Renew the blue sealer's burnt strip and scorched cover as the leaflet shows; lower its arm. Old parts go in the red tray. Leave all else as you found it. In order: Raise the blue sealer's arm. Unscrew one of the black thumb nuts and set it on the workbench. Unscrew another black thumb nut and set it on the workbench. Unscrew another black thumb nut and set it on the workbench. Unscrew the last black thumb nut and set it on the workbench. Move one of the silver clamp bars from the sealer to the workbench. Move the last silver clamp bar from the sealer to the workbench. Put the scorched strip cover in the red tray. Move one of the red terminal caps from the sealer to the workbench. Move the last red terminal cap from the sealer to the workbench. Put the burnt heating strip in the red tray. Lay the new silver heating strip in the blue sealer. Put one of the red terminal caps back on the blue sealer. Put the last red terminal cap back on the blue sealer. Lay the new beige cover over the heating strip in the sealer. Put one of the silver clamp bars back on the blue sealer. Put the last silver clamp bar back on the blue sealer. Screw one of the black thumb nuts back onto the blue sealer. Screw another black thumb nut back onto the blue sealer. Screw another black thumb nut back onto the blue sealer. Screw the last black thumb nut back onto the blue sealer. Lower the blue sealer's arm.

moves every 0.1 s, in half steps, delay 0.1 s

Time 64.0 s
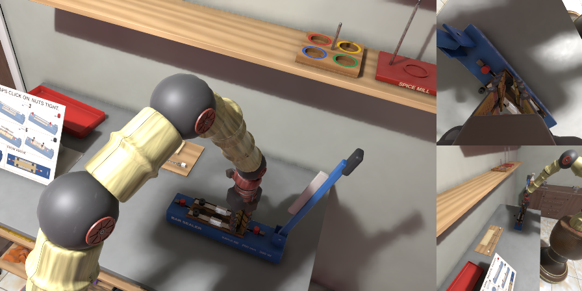C543 R537746425500600500428500431019e492596375

R498496499502372500500
R498496499502372500500
R496496499500370500500
R496496499500370500500
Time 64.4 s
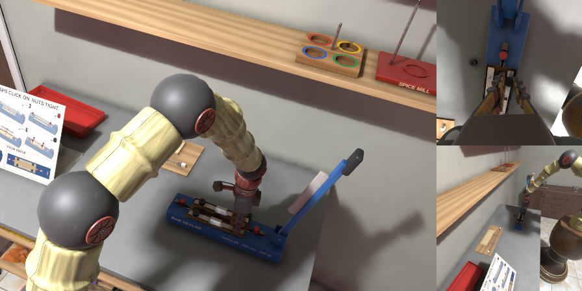C543 R538746425500600500497500400019e492596375

R495496497500370500500
R495496497500372500500
R497496497500372500500
R497496497500372502500
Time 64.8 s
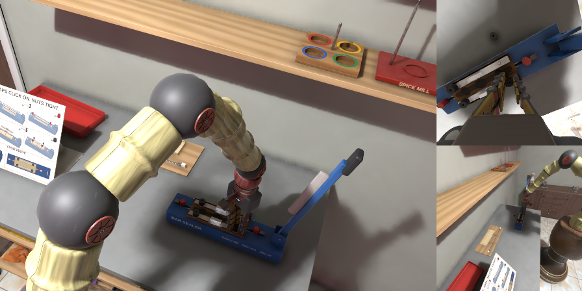C543 R537746425500600500576500435019e492596375

R497496497500370500500
R497496495500370500500
R497496495500370500500
R499496494500372500500
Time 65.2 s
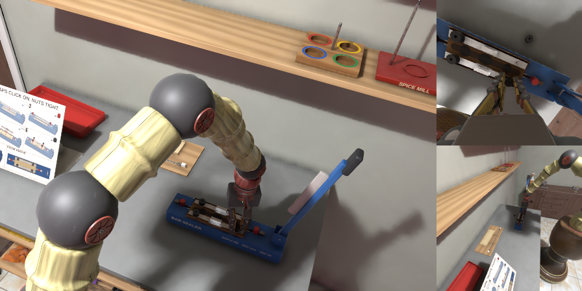C543 R537746425500600501596500529019e492596375

R499496494500372500500
R499496496500372500500
R499496496500370500500
R499496496500372498500
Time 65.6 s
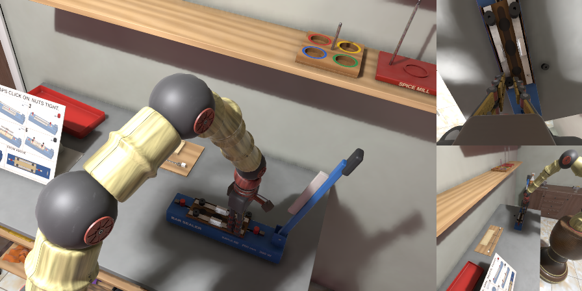C543 R537746425500600501548500588019e492596375

R499496496500384498500
R500496498500400500500
R501492498500438500500
R501490498
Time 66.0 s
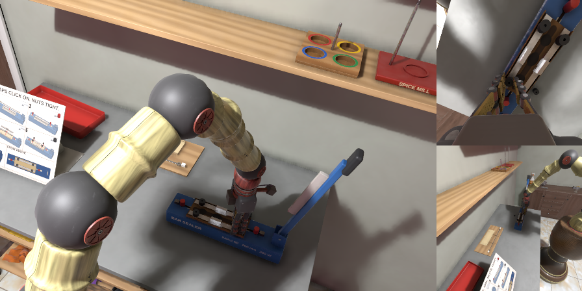C543 R537746425499600500471500596019e492596375

hold
R500494498500500500500
hold
hold
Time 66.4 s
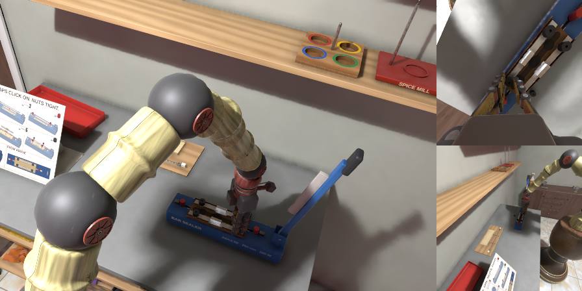C543 R537745425499600500469500595019e492595374

R500482498
R500468500500506498500
R500466510500528498500
R499476523500556500500
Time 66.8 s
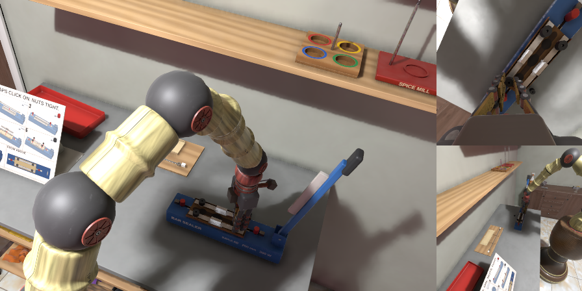C543 R537741425500600500472500596019e491594373

R501488541500586502500
R502494551500606500500
R500498553500616500500
R500496553500618500500
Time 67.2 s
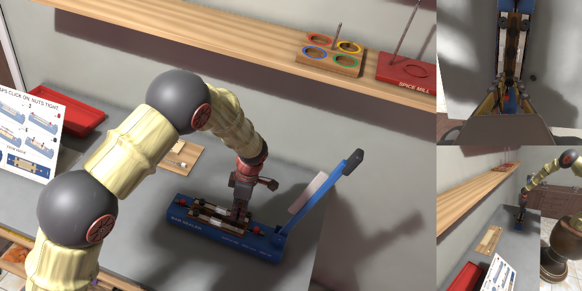C543 R538739434500600500532500595019e490595376

R500496551502620500500
R502496553502620500500
R502496553502620500500
R502498553500620500500
